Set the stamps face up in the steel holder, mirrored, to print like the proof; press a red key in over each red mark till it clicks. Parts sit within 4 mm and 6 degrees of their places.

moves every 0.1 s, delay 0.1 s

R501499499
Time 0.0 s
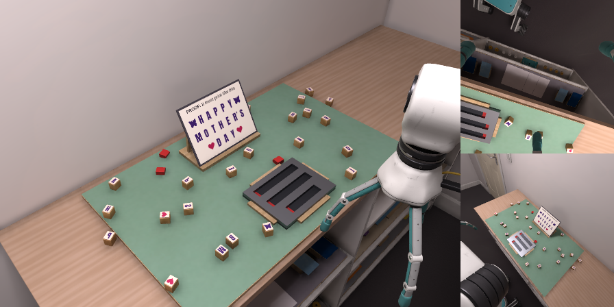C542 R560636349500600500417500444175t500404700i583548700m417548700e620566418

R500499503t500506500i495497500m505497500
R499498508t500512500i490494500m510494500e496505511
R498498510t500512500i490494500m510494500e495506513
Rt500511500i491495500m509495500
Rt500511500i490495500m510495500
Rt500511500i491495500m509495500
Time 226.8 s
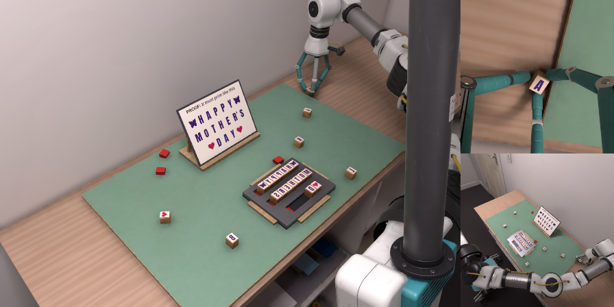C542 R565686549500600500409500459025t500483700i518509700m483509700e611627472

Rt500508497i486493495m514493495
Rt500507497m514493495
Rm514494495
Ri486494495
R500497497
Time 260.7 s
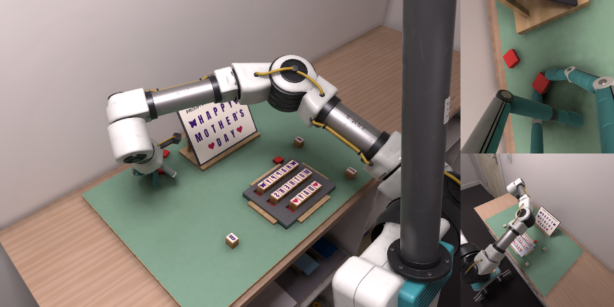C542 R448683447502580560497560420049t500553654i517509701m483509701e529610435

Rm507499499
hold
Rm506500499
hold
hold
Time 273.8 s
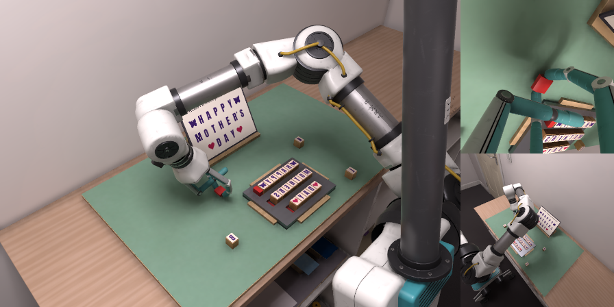C542 R488683423534588532564453561047t500553654i517508701m484507701e541595437

R500506498
hold
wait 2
R500499499
hold
hold
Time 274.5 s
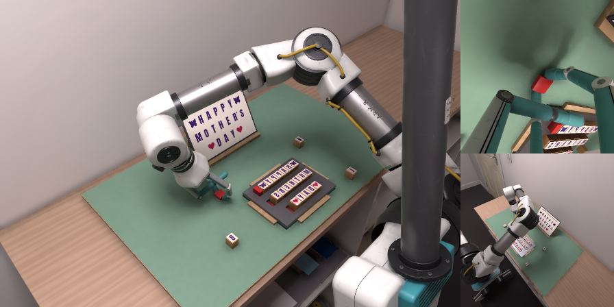C542 R488686423534589532564454561047t500553654i517508701m484507701e540596438

Ri505503500m495503500
Ri504502499m496502499
Rm496502499
Ri504503499m496503499
hold
Ri502502499m498503499
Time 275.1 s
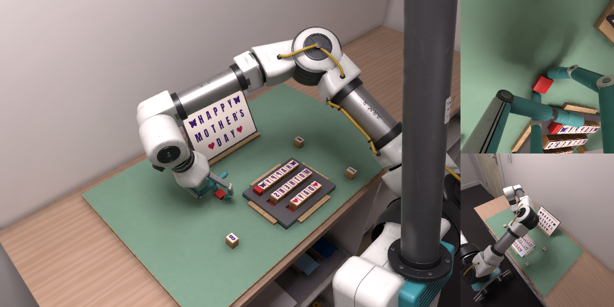C542 R488686423534589532564454561054t500553654i522511700m479510700e540596438

hold
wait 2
R500495499
R500491499
R500487498
R500483498
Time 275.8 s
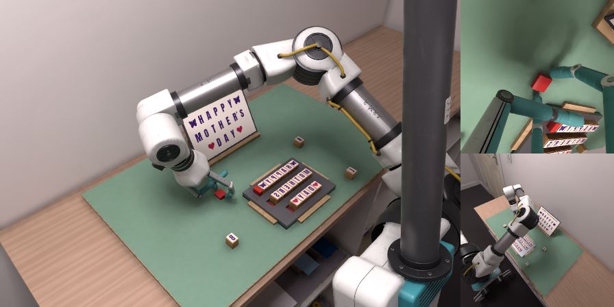C542 R488684423534589532564454561058t500553654i524513699m477513700e540596438

R501476499498500502500
R502469501495500506500
R505469503489501512500
R507474505483501517500e551496536
R508483507479501521500
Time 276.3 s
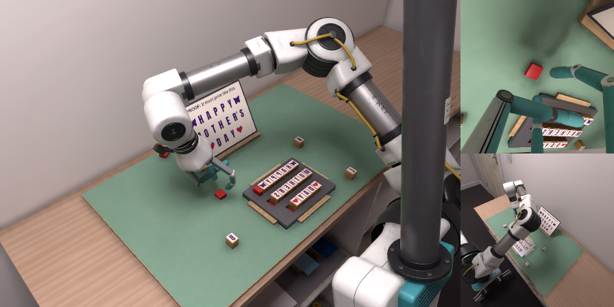C542 R488675423527593526567462564058t500553654i524513699m477513700e546592440

R508490508478501524500
R508494507477501525500
R508497507477502525500
R509499507476502525500
R509500507476502525500
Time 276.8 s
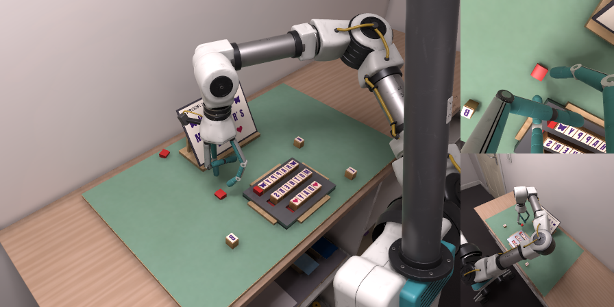C542 R489673424496600497573505568058t500553654i524513699m477513700e572597458

R508505507477501525500
R508510507479501524500e570554525
R506514505482501520500e557548517
R505514503487501515500
R502510501492501509500
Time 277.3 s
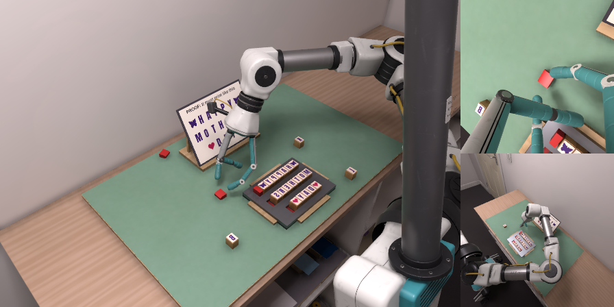C542 R490676425466589469566546559058t500553654i524513699m477513700e599616470

hold
R500502499498500502500
hold
hold
hold
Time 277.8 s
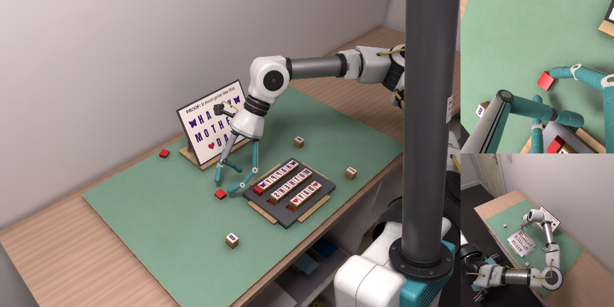C542 R490677426460585465563553556058t500553654i524513699m477513700e605622471

R500503498500499500500
R499508497500498500500
R499512497
R498514497
R499512497
R499510497
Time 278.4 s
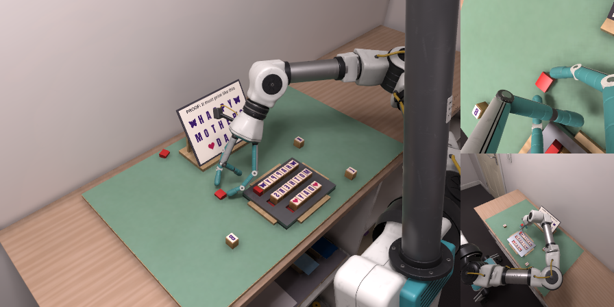C542 R490681425461585464562553557058t500553654i524513699m477513700e605624472

hold
hold
hold
hold
Ri495498501m504498501
Ri496499501m503498501
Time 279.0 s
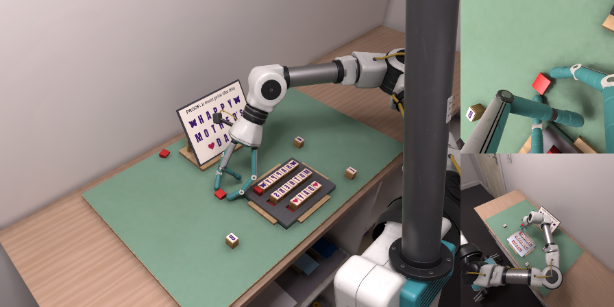C542 R490683425461585464562553557058t500553654i524513699m477513700e604625472

Ri496499501m503498501
Ri495497500m505497500
Ri495497500m505497500
Ri495497500m505497500
Ri494497500m506497500
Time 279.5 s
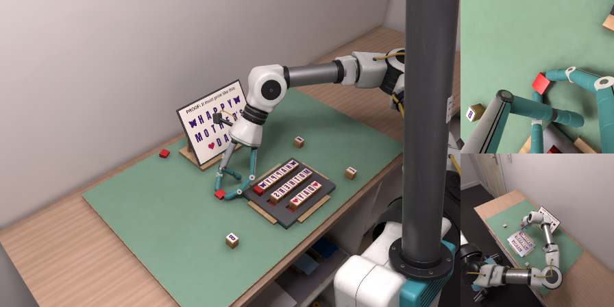C542 R489683425461585464562553557049t500553654i517510701m483509701e604625472

Ri493498499m507498499
hold
hold
R500496499
R500492499
R500486499
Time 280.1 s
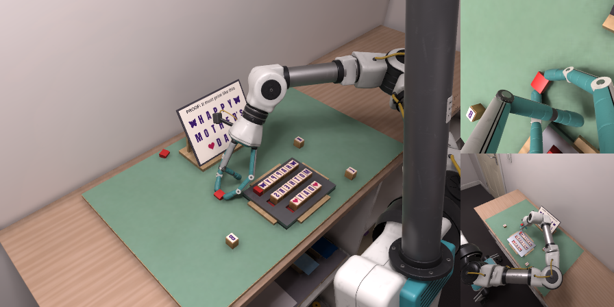C542 R490683425461585464562553557048t500553654i517508702m483508702e604625472

R500480498501500499500
R502474497503499496500
R504470495506499492500e485473494
R508472491511498486500
R512478487516497479500
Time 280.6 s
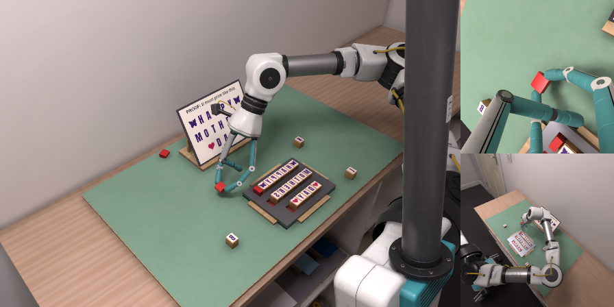C542 R490675425465588467564548560048t500553654i517508702m483508702e602621471

R515485485520497474500
R516491484523497471500
R517495484524497470500e439451468
R518497484525497470500e437455463
R518498484525497470500
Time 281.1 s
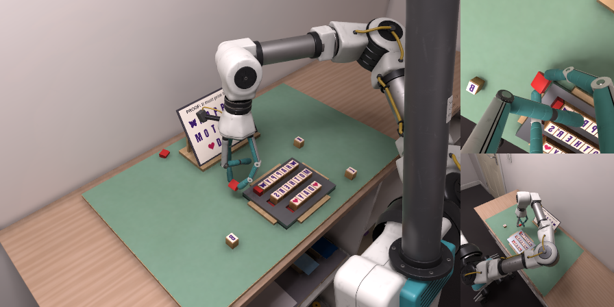C542 R499672421499600491571507570048t500553654i517508702m483508702e583602463

R518499484525496470500
R518501484525496470500
R518503484525496471500e437477447
R519504483526496471500e440477441
R519505484526497471500e441482437
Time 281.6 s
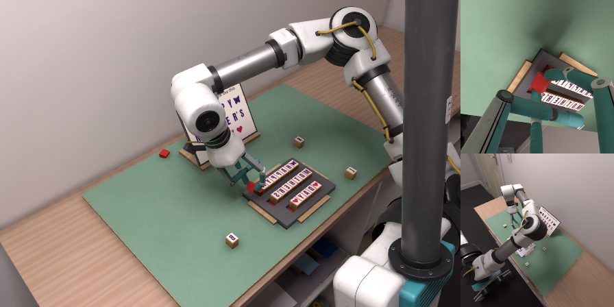C542 R508672417538590524560457567048t500553654i517508702m483508702e558589446

R520509484525497471500e442488433
R519515486524497473500e444500437
R516518489520497478500e453508449
R512518491515498484500
R508513495509499490500
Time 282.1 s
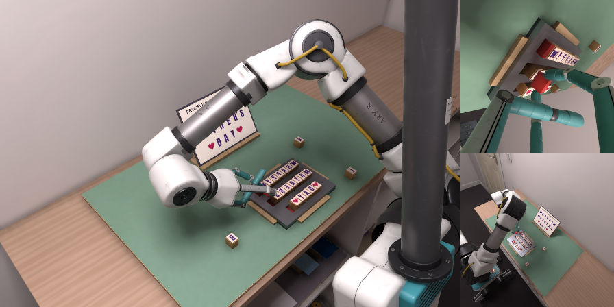C542 R517675414563559550535421549048t500553654i517508702m483508702e536585422

hold
hold
hold
hold
hold
R500504498500500501500
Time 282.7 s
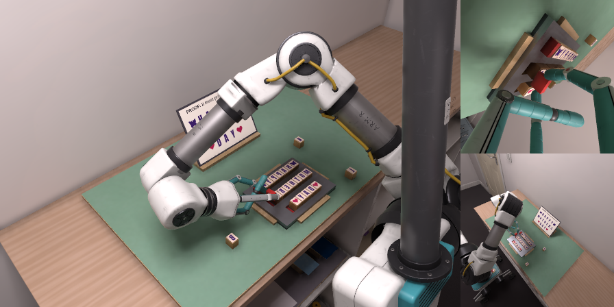C542 R519677413567552553530416545048t500553654i517508702m483508702e531588417

R501509498499500502500
R501511499
R501511499
R501508499
R500505499
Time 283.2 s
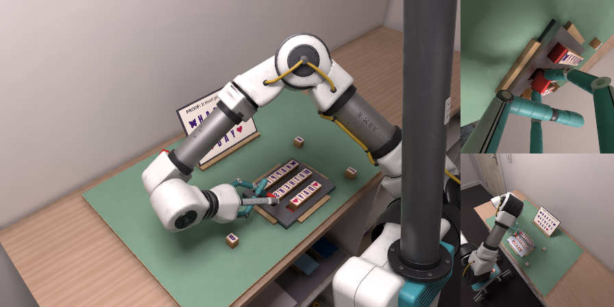C542 R519680413566554553531417546048t500553654i517508702m483508702e530589418

R499503501501500501500
R498501501502500502500
R499501500506500505500
R501501498509500508500
R503503497509500509500
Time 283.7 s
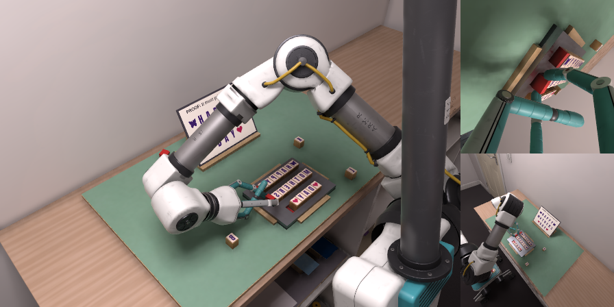C542 R518682414564554555533416543047t500553654i516508701m483508702e530590418

R503504496507500508500
R502503497505500505500
hold
R501500498
R501499498500500500500
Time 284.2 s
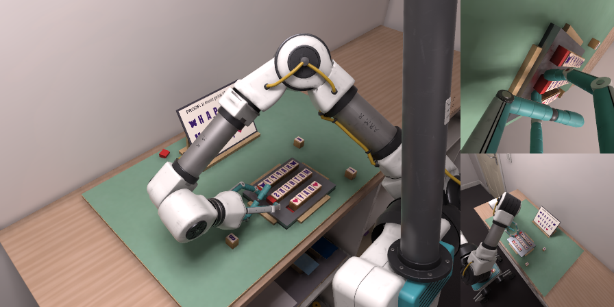C542 R519683414560554559540416536048t500553654i516508702m483508702e530587415

hold
R500499499
Ri505503500m495503500
hold
Ri504502499m496502499
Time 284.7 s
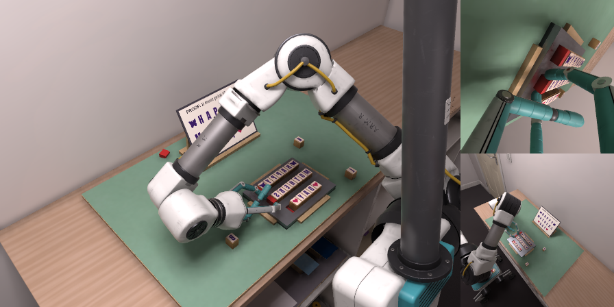C542 R519683414560554559540416537051t500553654i518509701m481509702e530587415

Ri504503499m496503499
Rm498502499
Ri502502499
Rm500501499
hold
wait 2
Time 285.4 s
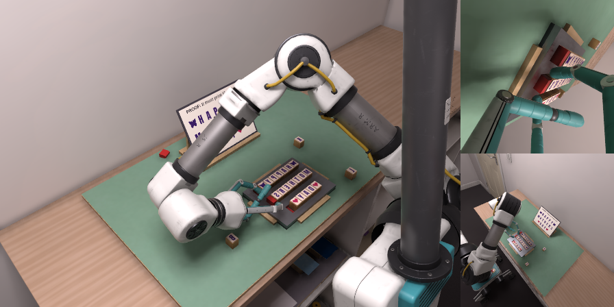C542 R519683414560554559540416537058t500553654i523513700m477513700e530587415

R500495498
R500491498
R500485498e505492497
R499481499
R493478504500499501500
R484478510498497502500
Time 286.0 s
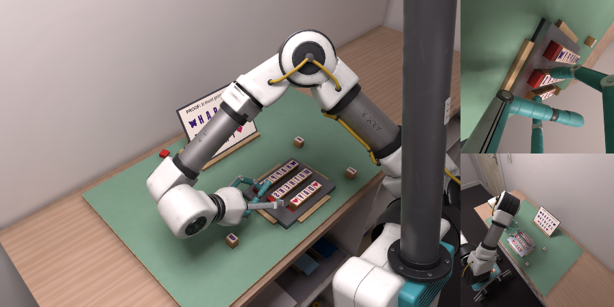C542 R519679414560554559540416537058t500553654i523513700m477513700e531585414

R468480520496494504500
R453484530494492505500e505500509
R442489537493490506500
R436493542492489506500
R433495544492488507500
